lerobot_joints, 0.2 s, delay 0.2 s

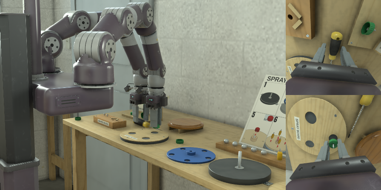R joints -28 59 9 82 0 30 92, 470 30 54, 0 0 -100, 90 44 0, 28. L joints 2 58 15 78 0 29 -91, 518 203 34, -1 0 -100, 100 1 -1, 48. Torso joints 821. Base. Camera -526 -1237 447, 58 80 -17, 81 -59 1
{"right_j1.pos": -28.2, "right_j2.pos": 58.5, "right_j3.pos": 9.3, "right_j4.pos": 82.0, "right_j5.pos": -0.1, "right_j6.pos": 29.9, "right_j7.pos": 91.8, "right_grip.pos": 30, "left_j1.pos": 1.8, "left_j2.pos": 58.3, "left_j3.pos": 14.8, "left_j4.pos": 78.5, "left_j5.pos": 0.1, "left_j6.pos": 28.6, "left_j7.pos": -91.4, "left_grip.pos": 51, "t1.pos": 820.9, "forward.pos": 0.0, "left.pos": 0.0, "turn_left.pos": 0.0}

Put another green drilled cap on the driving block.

{"right_j1.pos": -28.8, "right_j2.pos": 61.9, "right_j3.pos": 9.8, "right_j4.pos": 79.6, "right_j5.pos": -0.1, "right_j6.pos": 28.5, "right_j7.pos": 92.5, "right_grip.pos": 20, "left_j1.pos": 11.8, "left_j2.pos": 47.4, "left_j3.pos": 18.7, "left_j4.pos": 90.0, "left_j5.pos": 0.0, "left_j6.pos": 24.2, "left_j7.pos": -101.3, "left_grip.pos": 51, "t1.pos": 820.9, "forward.pos": 0.0, "left.pos": 0.0, "turn_left.pos": 0.0}
